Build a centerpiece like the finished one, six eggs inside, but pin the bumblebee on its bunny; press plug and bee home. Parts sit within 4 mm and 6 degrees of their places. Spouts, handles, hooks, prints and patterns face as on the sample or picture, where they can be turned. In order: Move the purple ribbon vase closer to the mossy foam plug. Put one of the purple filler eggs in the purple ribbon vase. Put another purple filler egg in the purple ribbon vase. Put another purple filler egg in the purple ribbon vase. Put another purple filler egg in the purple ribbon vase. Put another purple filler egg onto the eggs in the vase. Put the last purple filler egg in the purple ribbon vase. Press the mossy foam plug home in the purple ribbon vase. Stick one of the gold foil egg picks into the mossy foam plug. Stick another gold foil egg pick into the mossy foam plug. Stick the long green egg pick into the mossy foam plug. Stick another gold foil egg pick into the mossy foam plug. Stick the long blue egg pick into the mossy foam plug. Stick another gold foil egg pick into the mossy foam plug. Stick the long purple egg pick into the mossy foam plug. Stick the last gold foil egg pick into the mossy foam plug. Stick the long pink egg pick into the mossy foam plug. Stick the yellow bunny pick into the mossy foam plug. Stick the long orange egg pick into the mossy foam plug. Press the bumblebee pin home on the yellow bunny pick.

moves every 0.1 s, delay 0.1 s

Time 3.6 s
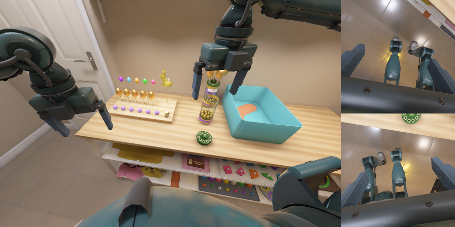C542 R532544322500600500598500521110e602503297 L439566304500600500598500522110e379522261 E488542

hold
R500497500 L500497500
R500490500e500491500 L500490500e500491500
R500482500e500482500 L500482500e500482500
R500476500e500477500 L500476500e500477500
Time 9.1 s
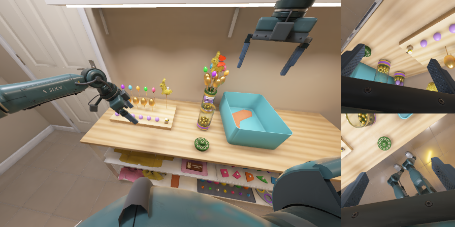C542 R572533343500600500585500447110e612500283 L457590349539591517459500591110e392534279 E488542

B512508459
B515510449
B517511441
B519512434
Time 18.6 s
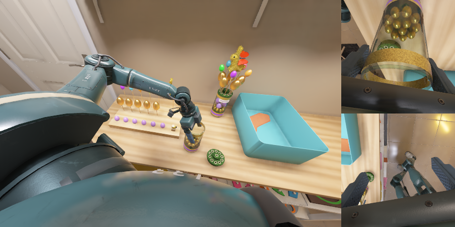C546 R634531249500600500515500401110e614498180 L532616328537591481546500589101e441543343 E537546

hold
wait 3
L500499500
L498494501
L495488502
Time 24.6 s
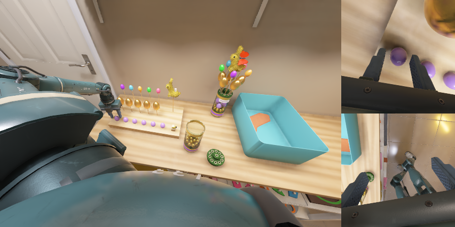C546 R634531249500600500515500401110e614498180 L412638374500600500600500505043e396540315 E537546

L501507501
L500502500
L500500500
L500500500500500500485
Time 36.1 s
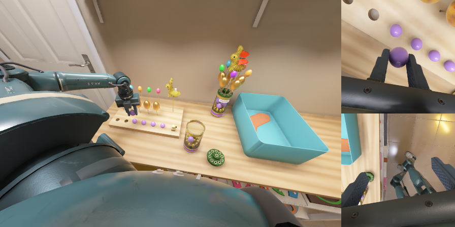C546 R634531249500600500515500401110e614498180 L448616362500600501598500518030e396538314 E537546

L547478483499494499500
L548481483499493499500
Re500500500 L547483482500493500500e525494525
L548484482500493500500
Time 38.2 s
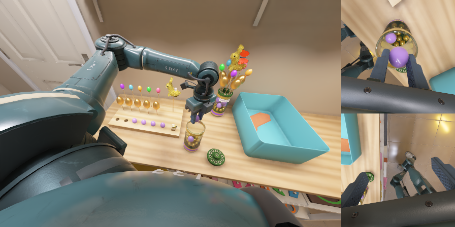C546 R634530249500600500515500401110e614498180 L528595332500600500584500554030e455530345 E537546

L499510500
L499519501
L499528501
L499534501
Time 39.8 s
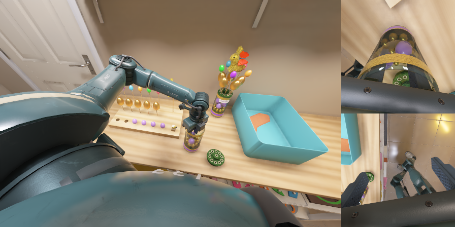C546 R634531249500600500515500401110e614498180 L528623332500600500584500554034e459544345 E537546

L500487500
L501475500
L500466500
L500463500
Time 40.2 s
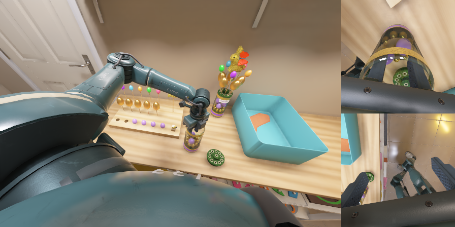C546 R634531249500600500515500401110e614498180 L528617332500600500584500554034e458541346 E537546

L499465500500499500509
L497473501
L492481504
L481485508
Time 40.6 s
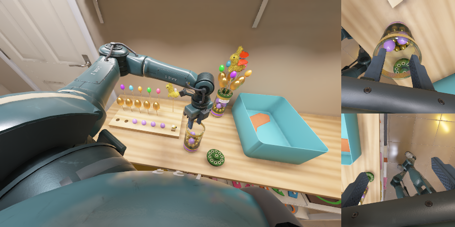C546 R634531249500600500515500401110e614498180 L527603332500600500584500554043e455535346 E537546

L469486513500499500500
L460490518
L454494520500499500500e453498489
L452501520500498500500e451501485
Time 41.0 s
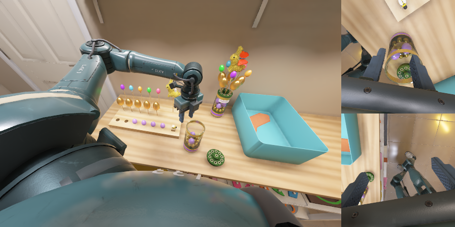C546 R634531249500600500515500401110e614498180 L515597337500600500583500555043e441533344 E537546

L452508521e453504482
L453514521500499501500e458506481
L454517520500499501500
L455521519500498501500
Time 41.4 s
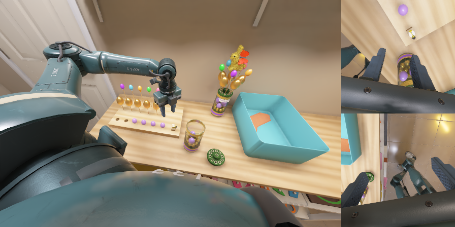C546 R634530249500600500515500401110e614498180 L495598346501600500582499557043e421533336 E537546

L456524519
L457526518500499500500
L457526518500499500500
L457525518500499500500
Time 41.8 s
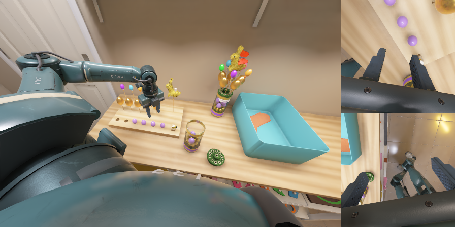C546 R634530249500600500515500401110e614498180 L476609354500600500581500558043e408537327 E537546

L457524519500499500500
L456524519500498501500
L457523518
L462522516501499500500
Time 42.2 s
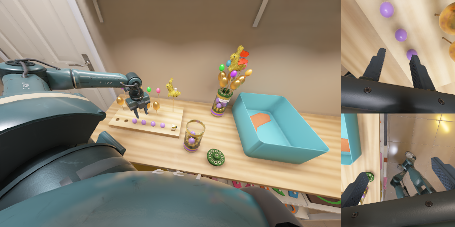C546 R634530249500600500515500401110e614498180 L457619362500600499580500560043e401539321 E537546

L469520514
L479516509
L488511505
L496505502
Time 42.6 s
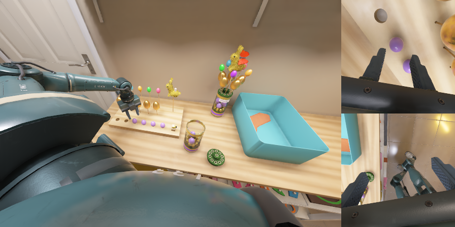C546 R634530249500600500515500401110e614498180 L443628368500600500579500561043e399539318 E537546

L499502501
hold
L500500500
L500501500
L500505500
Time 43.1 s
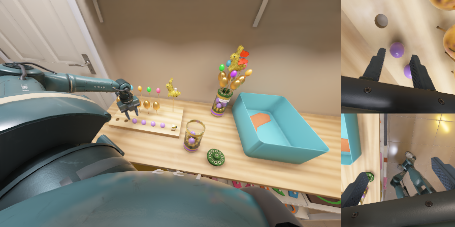C546 R634530249500600500515500401110e614498180 L442629369500600500579500561043e399539319 E537546

L500511500
L500518500
L500522500
L499520500
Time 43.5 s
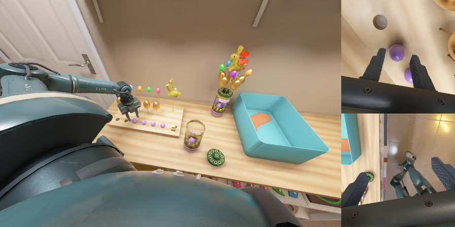C546 R634530249500600500515500401110e614498180 L442634369500600500579500561043e401540320 E537546

L500514500
L500507500
hold
hold
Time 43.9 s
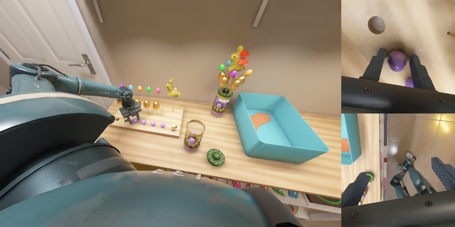C546 R634530249500600500515500401110e614498180 L442640369500600500579500561043e403541323 E537546

L500500500500500500485
hold
hold
hold
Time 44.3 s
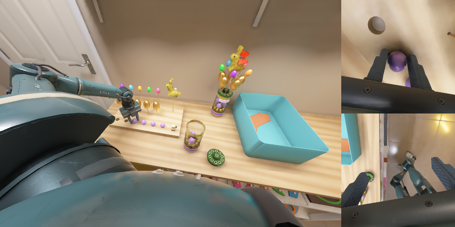C546 R634530249500600500515500401110e614498180 L442641369500600500579500561031e403541323 E537546

L500500500500500500496
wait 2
L500494500
L501487499500499500500
L504480498500497500500
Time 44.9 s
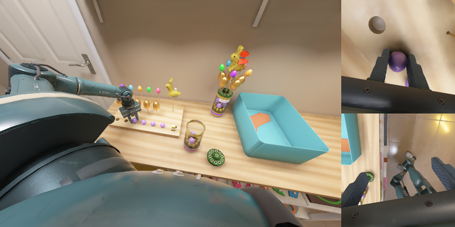C546 R634530249500600500515500401110e614498180 L442639369500600500579500561030e403541322 E537546

L508474496500495500500
L518468492500492500500
L528465488500490500500
L536466485499489500500
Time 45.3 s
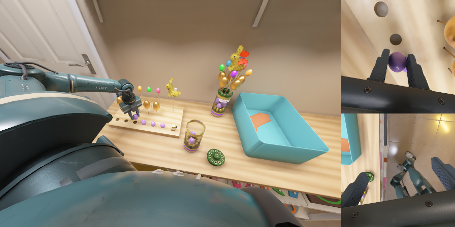C546 R634530249500600500515500401110e614498180 L448627366500600501573499568030e400539319 E537546

L540468483499488500500
L542471482500487500500e510496512
L544473481500487500500e514495515
L544476481500487500500e519495519
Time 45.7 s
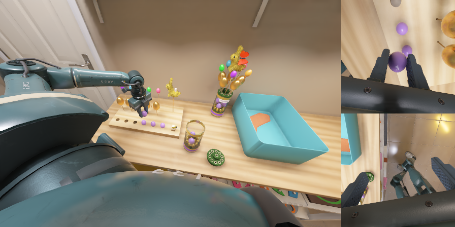C546 R634531249500600500515500401110e614498180 L465614359500600501559500580030e402539322 E537546

L545478480499487500500e522495521
Re499500500 L546479480499487500500e527494522
L547481480500487500500e530493522
L548482480500486499500e535493522
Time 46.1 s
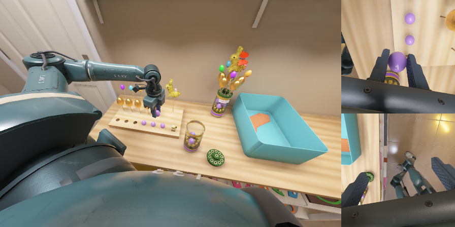C546 R634531249500600500515500401110e614498180 L485604350500600500543500590030e412537330 E537546

L548484479500485499500e539491521
L549486479500485500500
L549488479500485500500
L549491479500485499500
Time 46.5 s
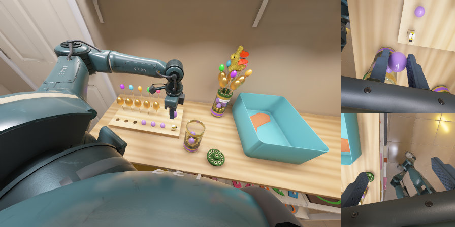C546 R634530249500600500515500401110e614498180 L505597341499600500523500597030e429532340 E537546

L548493479500486499500
L544496481500487500500
L539499483500488500500
L527503488500491499500
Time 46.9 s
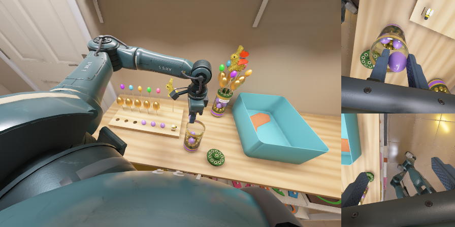C546 R634531249500600500515500401110e614498180 L525595333499600500502500600030e450531345 E537546

L516504493500495499500
L507502497
hold
hold
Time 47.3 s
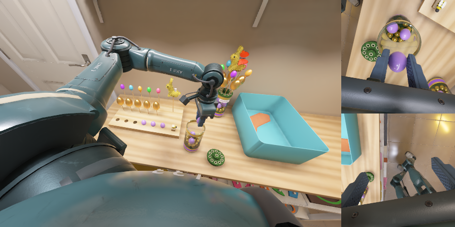C546 R634530249500600500515500401110e614498180 L531596330500600500495500600030e459531346 E537546

hold
L499505500
L499511500
L499520501e503505500
L500527501
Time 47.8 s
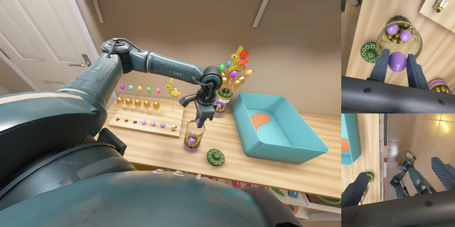C546 R634531249500600500515500401110e614498180 L531599330500600500496500600030e459532346 E537546

L500533500
L499536500
L500534501
L500531500501500500510
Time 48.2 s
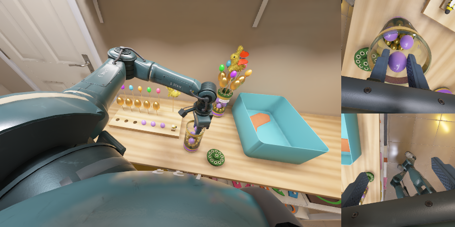C546 R634531249500600500515500401110e614498180 L531613330500600499496501600030e460538346 E537546

L500522500501500500506
L500513500
L499506500
hold
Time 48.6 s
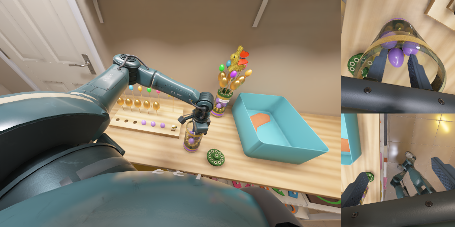C546 R634531249500600500515500401110e614498180 L531622330500600500496500600036e462543345 E537546

hold
hold
hold
hold
L501495500
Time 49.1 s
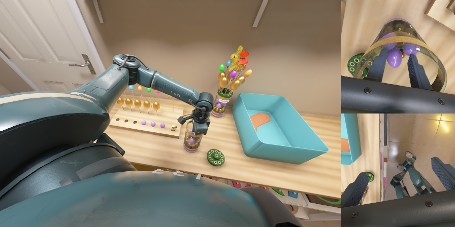C546 R634531249500600500515500401110e614498180 L531622330500600500495500600036e462543345 E537546

L501488500
L500476500
L500467500
L501463500
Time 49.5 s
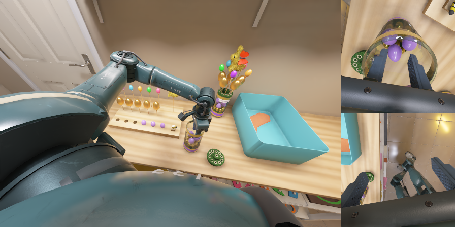C546 R634531249500600500515500401110e614498180 L531614330500600500495500600036e461541346 E537546

L499465500499499500507e495482500
L496473502e492485500
L491481504500497500500
L481485509500495500500
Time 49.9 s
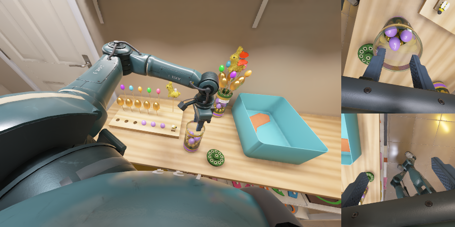C546 R634531249500600500515500401110e614498180 L530602331500600500494500600043e458534346 E537546

L471486515500494500500
L462492519500493500500
L458501521500493500500
L456511522500492501500
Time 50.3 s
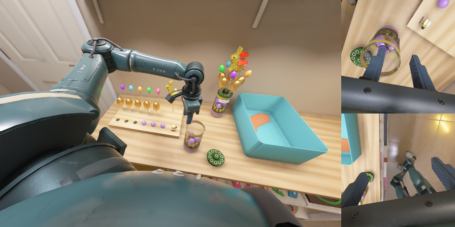C546 R634531249500600500515500401110e614498180 L516597337501600500485500599043e445532345 E537546

L457519521500492501500
L458524521500492500500
L460527520500492500500
L460529520500492500500
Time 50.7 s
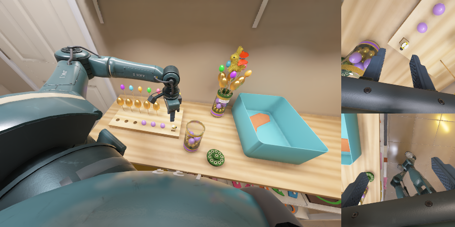C546 R634531249500600500515500401110e614498180 L498605346500600500473500596043e427536339 E537546

L459528520500492500500
L458526520500493501500
L458524520500494501500
L458522521501494500500
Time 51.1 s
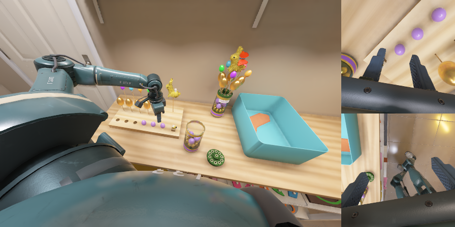C546 R634531249500600500515500401110e614498180 L480617355500600500462500593043e414539332 E537546

L457521521501494500500
L462520518500495500500
L469519515500496500500
L480516510
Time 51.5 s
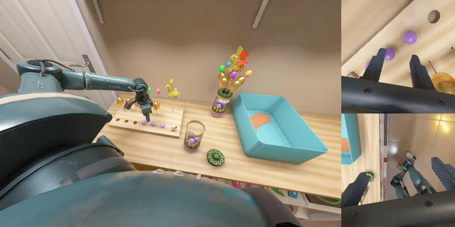C546 R634531249500600500515500401110e614498180 L464626363500600500455500589043e407540326 E537546

L488511505
L495505502
hold
hold
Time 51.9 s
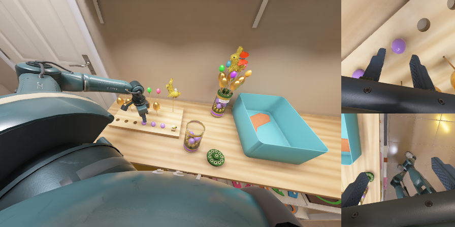C546 R634531249500600500515500401110e614498180 L459630365500600500454500589043e406541325 E537546

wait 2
L500505500
L500512500
L499519500
L499523500e509504508
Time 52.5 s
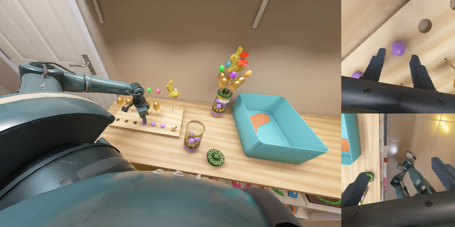C546 R634531249500600500515500401110e614498180 L459634365500600500454500589043e406542326 E537546

L499521500e508501507
L500513500
L500507500
hold
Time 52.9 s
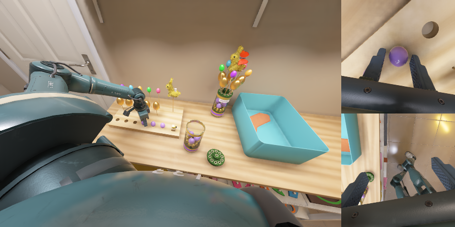C546 R634531249500600500515500401110e614498180 L459641365500600500454500589043e410542329 E537546

hold
L501499499500500500485
hold
L500500500
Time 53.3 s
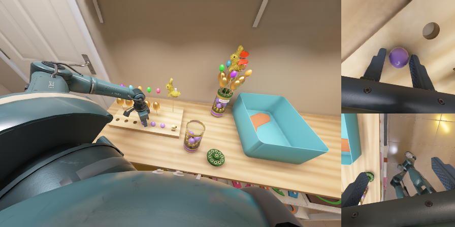C546 R634531249500600500515500401110e614498180 L459641365500600500454500589037e410542329 E537546

hold
L500500500500500500496
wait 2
L500494500
L501487500
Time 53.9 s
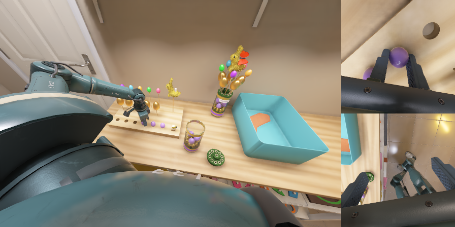C546 R634531249500600500515500401110e614498180 L459641365500600500454500589030e410542329 E537546

L504478498500501500500
L509471495500503500500
L519464490500505500500
L529461486500506500500
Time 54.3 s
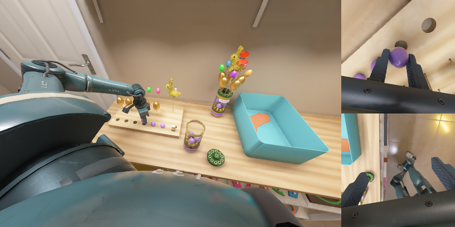C546 R634531249500600500515500401110e614498180 L461632364500600500456500590030e407540326 E537546

L535462482499506500500
L538464480499507500500
L540466479500507500500
L542469479500507500500
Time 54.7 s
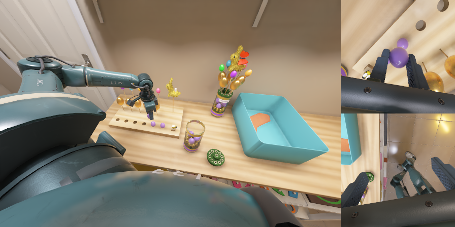C546 R634531249500600500515500401110e614498180 L475616357500600500464500593030e409538328 E537546

Re500500500 L544472478499508500500e528491519
L545474477499509500500e534488520
L546477476500508500500
L547481475500508500500
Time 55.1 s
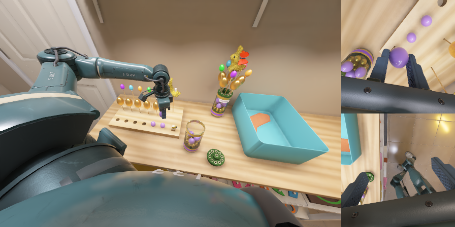C546 R634531249500600500515500401110e614498180 L493603347500600500476500597030e420535336 E537546

L549484475500508500500
L549487475500508500500
L545492477500507499500
L539496479499506499500
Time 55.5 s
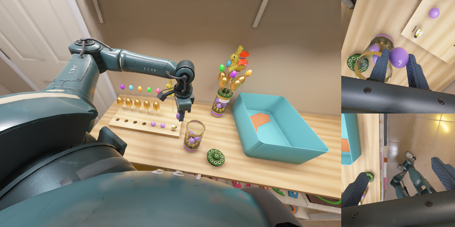C546 R634531249500600500515500401110e614498180 L514596337499600501488499599030e440532343 E537546

L528501485499505499500e531498503
L517503491500503500500e520496501
L507502497e509498500
L502501499
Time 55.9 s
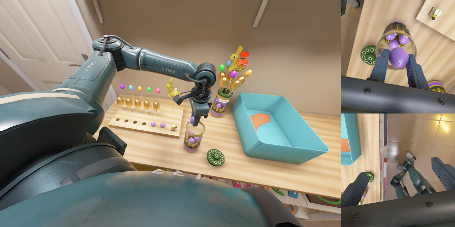C546 R634531249500600500515500401110e614498180 L526595330500600500495500600030e454530345 E537546

hold
hold
L499504500
L499510501
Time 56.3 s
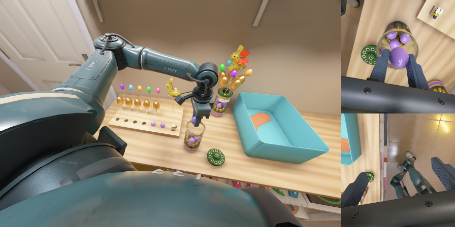C546 R634530249500600500515500401110e614497180 L527595329500600500495500600030e455530345 E537546

L499518501
L500526500
L500532500
L500534500
